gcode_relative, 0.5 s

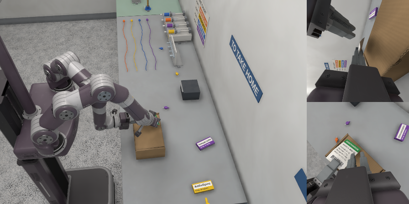R 541 -11 1032, 33 48 -82, 83 -56 0, 16. L 470 31 1007, 97 16 -18, -18 -2 -98, 0. Base. Camera 440 -893 2186, 7 66 -75, 99 -10 0

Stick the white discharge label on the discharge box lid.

T1 G91 G1 X0.1 Y0.5 Z-0.2 A0.1 B0.2 C0.0 S9.2
T2 G91 G1 X-15.2 Y-32.5 Z-4.4 A-0.8 B1.0 C-6.2 S1.6
